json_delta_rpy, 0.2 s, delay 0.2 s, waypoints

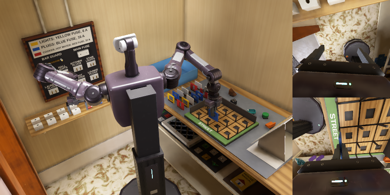R 28 -506 153, -8 -2 -100, 27 -96 0, 5. L 443 351 151, 0 0 -100, 0 -100 0, 110. Base. Camera -1098 226 1189, 80 -20 -56, -30 -95 -8

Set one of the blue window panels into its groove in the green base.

{"right": {"position": {"x": -7.2, "y": 1.4, "z": -2.5}, "rotation": {"roll": -0.2, "pitch": 1.1, "yaw": 0.0}, "grip": 0.00}, "left": {"position": {"x": 0.6, "y": 0.1, "z": -0.3}}, "base": {"forward": 0.0, "left": 0.1, "turn_left": 0.0}}
